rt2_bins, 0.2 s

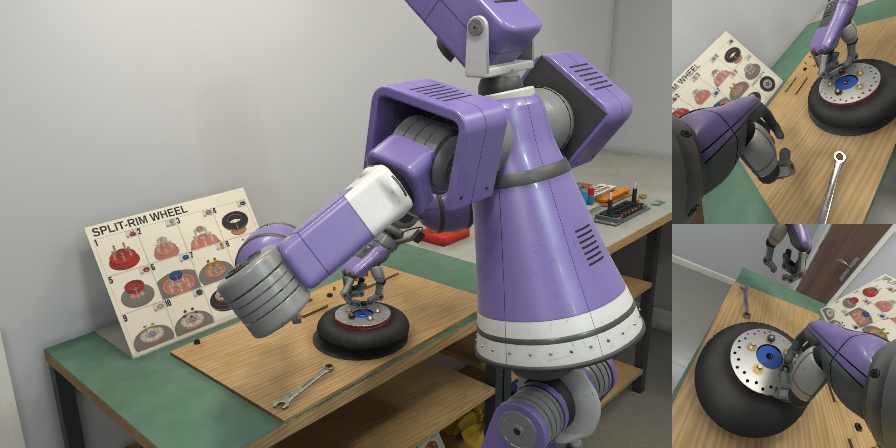R 376 -21 66, -9 10 -99, 38 92 6, 6, tips 17 32 106, 18 62 108, 7 44 74, -10 40 66. L 357 196 122, 0 0 -100, -86 51 0, 9, tips 17 -30 106, 18 -64 108, 6 -43 74, -10 -40 66. Base. Camera -591 967 709, 69 -65 -31, -70 -71 -5

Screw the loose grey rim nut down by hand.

0 128 128 129 133 119 200 238 128 128 128 128 128 128 128 128 128 128 128 128 128 128 128 128 128 128 231 128 128 128 128 128 128 128 128 128 128 128 128 128 128 128
